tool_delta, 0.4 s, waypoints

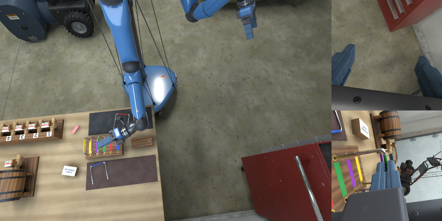R -324 847 136, -89 11 -45, -11 -99 -2, 4. L 416 613 641, 48 77 -42, -42 -21 -88, 94. Base. Camera 964, 0 94 35, 100 0 0

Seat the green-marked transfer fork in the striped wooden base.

R499496501500500500496 L500500500 B500500500
